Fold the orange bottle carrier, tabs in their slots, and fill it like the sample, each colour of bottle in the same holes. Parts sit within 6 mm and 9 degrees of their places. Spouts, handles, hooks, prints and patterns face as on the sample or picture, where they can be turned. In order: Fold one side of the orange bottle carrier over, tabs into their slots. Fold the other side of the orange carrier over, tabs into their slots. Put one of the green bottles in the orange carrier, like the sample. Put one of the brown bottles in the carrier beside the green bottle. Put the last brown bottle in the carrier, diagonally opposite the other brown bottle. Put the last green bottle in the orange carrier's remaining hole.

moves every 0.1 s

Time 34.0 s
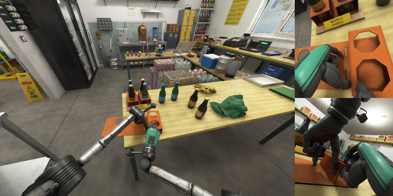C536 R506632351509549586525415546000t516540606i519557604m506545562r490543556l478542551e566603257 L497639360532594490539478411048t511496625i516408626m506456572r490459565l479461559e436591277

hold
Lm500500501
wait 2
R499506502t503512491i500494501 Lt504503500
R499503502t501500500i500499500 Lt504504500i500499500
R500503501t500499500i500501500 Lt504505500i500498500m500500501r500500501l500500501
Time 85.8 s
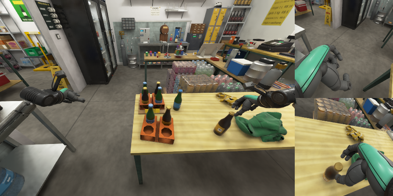C536 R621591347482598512554500584049t515514624i524578625m506579625r490541566l479539560e621565238 L408583365542577549576500435025t517481606i517425607m506456574r490460566l479461559e385574247

R495525502t500504500i500495500m500495500
R497522502t500504500i500495500m500495500
R498517502t500504500i500496500m500495500
R498512501t500504500i500496500m500495500
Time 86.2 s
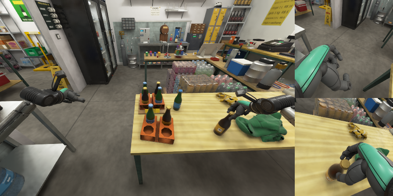C536 R620601348482598512554500584036t515520624i524571625m506571625r490541566l479539560e620568237 L408583365542577549576500435025t517481606i517425607m506456574r490460566l479461559e385574247

Rt500504500i500496500m500495500
Rt500504500i500496500m501500500
R500500499t500504500i500496500m500502500
Rt500504500i500496500m500502500
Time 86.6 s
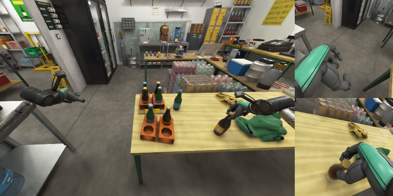C536 R619602348482598512554500584029t515524624i524566625m506571625r490541566l479539560e619569237 L408583365542577549576500435025t517481606i517425607m506456574r490460566l479461559e385574247

R500500500t500504500i500496500
Rt500504500i500496500
Rt500504500i500495500
Rt500505499i499498499m500497499
Rt501514496i498494498m500493498r500500497l500500498
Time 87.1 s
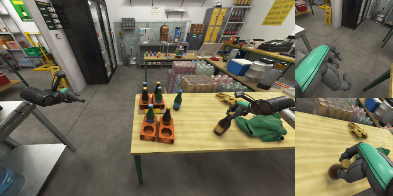C536 R619602348482598512554500584023t515528625i524563625m506570625r490541566l479539560e620569237 L408583365542577549576500435025t517481606i517425607m506456574r490460566l479461559e385574247

Rt502521493i498491497m500490497l501500497
Rt502521493i498489497m499490497r500500497
Rt502523492i498488496m499489497r500500497l501501497
R500498500
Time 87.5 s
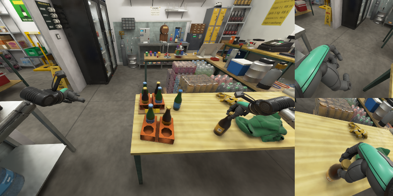C536 R619602348483598512554500584021t515530624i523563625m506568625r491541562l479539556e619569237 L408583365542577549576500435025t517481606i517425607m506456574r490460566l479461559e385574247

R500490500499498500500t502524491i498487495m500488496r499500497l500500498
R500479500500495500500r499500497l500500498
R499467501501488500500t503528489i498485495m500487495l500500498
R496460499500482500500t503531487i498484494m500485494r500501497l500501498
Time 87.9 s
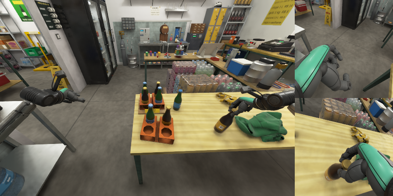C536 R619593348481598509543500590020t515530624i523562625m506568625r490540559l479540553e621566238 L408583365542577549576500435025t517481606i517425607m506456574r490460566l479461559e385574247

R485459497500478500500t504534485i498482493m500483493l500501498
R473466495500476500500
R462479493500475500500r500501499l500501499e503491503
R456490491500475501500i496484494e502495502
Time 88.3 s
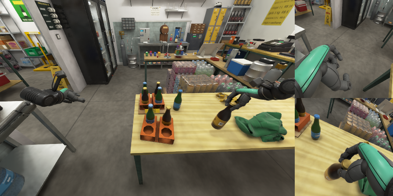C536 R606582346480598502509500600019t515530624i525561625m507568625r490542556l478541551e623561240 L408583365542577549576500435025t517481606i517425607m506456574r490460566l479461559e385574247

R453497490500475501500
R452499490500475501500
R453498491500475501500
R453498491500475500500
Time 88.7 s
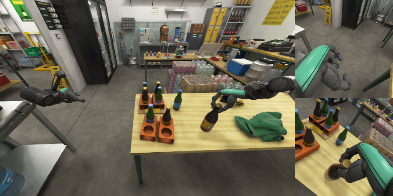C536 R586582342480598494472500596020t515530624i524562625m507568625r490542556l478541551e623559243 L408583365541577549576500435025t517481606i517425607m506456574r490460566l479461559e385574247

R452498491500475500500
R452499491500475501500
R452499491500475501500
R452499490499475501500
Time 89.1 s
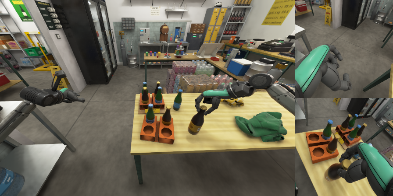C536 R566582338484598487438500579020t515530624i524562625m507568625r490542556l478541551e621561251 L408583365541577549576500435025t517481606i517425607m506456574r490460566l479461559e385574247

R452498490499475501500
R452498491500475501500
R452498493500475501500
R452498494500476500500
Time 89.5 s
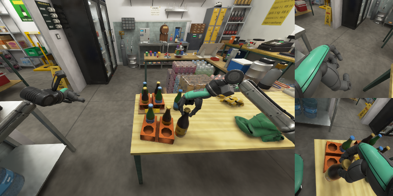C536 R545582334490598482413500550020t515530624i524562625m507568625r490542556l478541551e612568265 L408583365541577549576500435025t517481606i517425607m506456574r490460566l479461559e385574247

R452498499500476500500
R452498504500475501500
R452498510500475501500
R453498513500476501500
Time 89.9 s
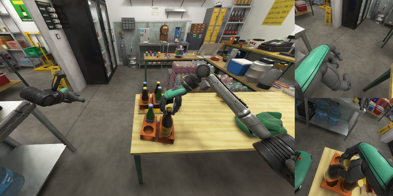C536 R525582337497598479401500515020t515530624i524562625m507568625r490542556l478541551e596570282 L408583365541577549576500435025t517481606i517425607m506456574r490460566l479461559e385574247

R455498514500476501500
R458498514501477501500
R462499512501480500500
R468501510501483500500
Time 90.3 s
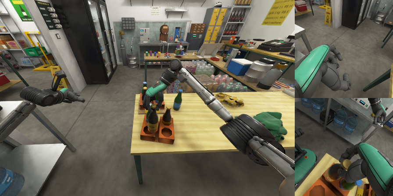C536 R508582343504598479402500482020t515530624i524562625m507568625r490542556l478541551e576566296 L408583365541577549576500435025t517481606i517425607m506456574r490460566l479461559e386574247

R477505507501486501500
R485508505500489501500
R493506502500494500500
hold
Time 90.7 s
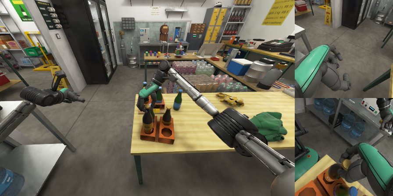C536 R502585345506598480405500469020t515530624i524562625m507568625r490542556l478541551e566563300 L409583365542577549576500435025t517481606i517425607m506456574r490460566l479461559e386574247

hold
Rt506533485m499482492r500501499
hold
hold
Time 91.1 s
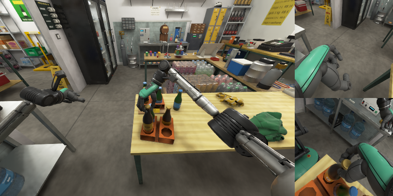C536 R502585345507598480405500469019t516530624i524562625m507568625r490543556l478541551e567563300 L408583365542577549576500435025t517481606i517425607m506456574r490460566l479461559e385574247

R500500502500502500500
R501502504500503500500
R501504502
R500505500
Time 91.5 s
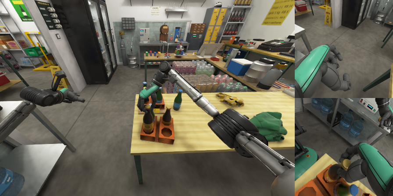C536 R502587346506598480404500472019t516530624i524562625m507568625r490543556l478541551e567563300 L408583365542577549576500435025t517481606i517425607m506456574r490460566l479461559e385574247

R500506499
R500507499
hold
Rt502533485i497483493m499484493
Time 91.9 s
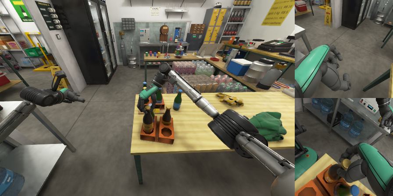C536 R502588346506598480404500472019t517530624i524562625m507568624r490543556l478541551e567564300 L408583365542577549576500435025t517481606i517425607m506456574r490460566l479461559e385574248

hold
hold
R500503501
R500500500
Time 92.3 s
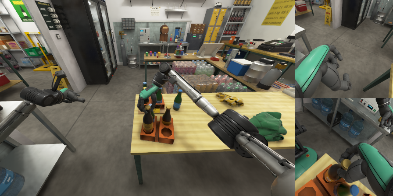C536 R502588346506598480404500472019t517530624i524562625m507568624r490543556l478541551e567564300 L408583365542577549576500435025t517481606i517425607m506456574r490460566l479461559e385574247

R500499499500499500500
R500499498500498500500
R500501498500498500500
R500503498500498500500
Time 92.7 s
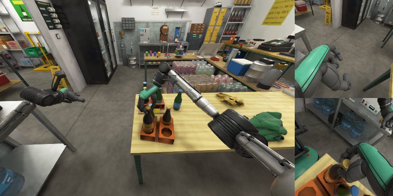C536 R502588345506598480405500469019t517530624i524562625m507568624r490543556l478541551e567564300 L408583365542577549576500435025t517481606i517425607m506456574r490460566l479461559e385574247

hold
hold
hold
R499500500
R499498500
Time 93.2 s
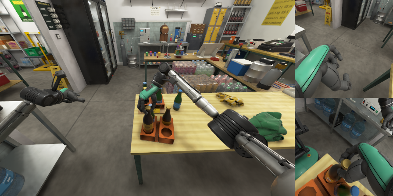C536 R502588345507598480405500469019t517530624i524562625m507568624r490543556l478541551e566564300 L408583365542577549576500435025t517481606i517425607m506456574r490460566l479461559e385574247

R500497499500499500500
R500496498t501533486
R500497497
R500499497500499500500
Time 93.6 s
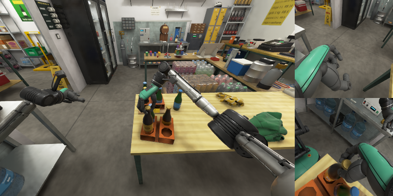C536 R502587344507598480405500468019t515530624i524561625m507568625r490543556l478541551e567564299 L408583365542577549576500435025t517481606i517425607m506456574r490460566l479461559e385574247

R500500498
hold
hold
R500496499
R500494500
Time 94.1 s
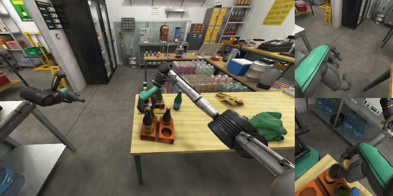C536 R502587344507598480406500467019t514530624i524561625m507568625r490543556l478541551e567564300 L408583365542577549576500435025t517481606i517425607m506456574r490460566l479461559e385574247

R501494502500503501500
R501496503500505501500t504534485i497484494m499483493
R501498503500506500500
R501499503500505500500
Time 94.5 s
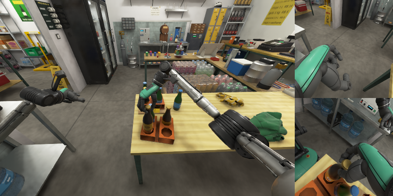C536 R502586345506598480404500473019t514530624i524561625m506568625r490543556l478541551e568564299 L408583365542577549576500435025t517481606i517425607m506456574r490460566l479461559e385574247

hold
hold
hold
hold
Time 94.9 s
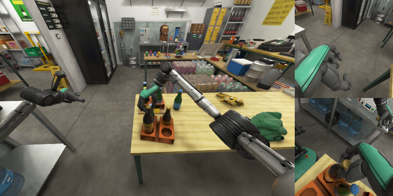C536 R503587345505598480403500475019t514530624i524561625m506568625r490543556l478541551e568564299 L408583365542577549576500435025t517481606i517425607m506456574r490460566l479461559e385574247

hold
hold
hold
R501497499500499500500
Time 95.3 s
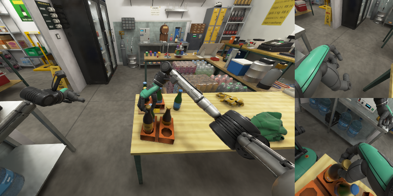C536 R503587345505598480403500475019t514530624i524561625m506568625r490543556l478541551e568564299 L408583365542577549576500435025t517481606i517425607m506456574r490460566l479461559e385574247

R501497500500498500500
R501500500
R500504499
R500507499
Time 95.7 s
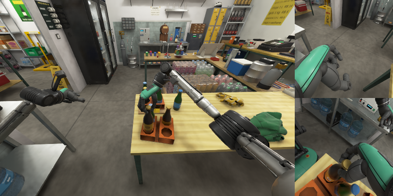C536 R503587345505598480404500473019t514530624i524561625m506568625r490543556l478541551e568564299 L408583365542577549576500435025t517481606i517425607m506456574r490460566l479461559e385574247

R500506499
hold
R500499500t505533485
hold
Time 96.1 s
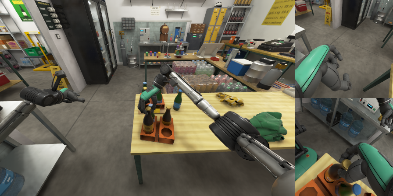C536 R503590345505598480404500473019t514530624i524561625m506568625r490543556l478541551e568565299 L408583365542577549576500435025t517481606i517425607m506456574r490460566l479461559e385574247

hold
R501507499501500500500
R501516498
R501521497501500500500
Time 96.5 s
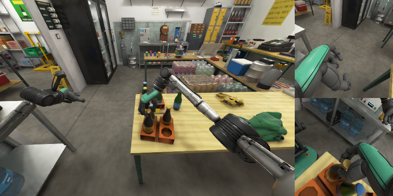C536 R503595345506598480404500473019t515530624i524561625m506568625r490543556l478541551e568567298 L408583365542577549576500435025t517481606i517425607m506456574r490460566l479461559e385574247

R500520497
R500516498502500500500
R500511499
R500505499
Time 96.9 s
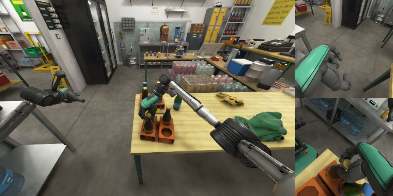C536 R503601344506598482404501473019t516530624i524562625m506568625r490543556l478541551e569570296 L408583365542577549576500435025t517481606i517425607m506456574r490460566l479461559e385574247

hold
hold
hold
R500501500t503526491i498488496m499487495
R500500499t501509498i499496499m500495499
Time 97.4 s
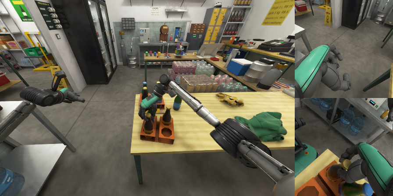C536 R503601344506598482404501473020t516530624i524562625m506568625r490543556l478541551e569570296 L408583365542577549576500435025t517481606i517425607m506456574r490460566l479461559e385574247

Rt500499500i500501500m500501500
hold
Rt499499500i500502500m500502500
R500499500t500499500i500502500m500503500
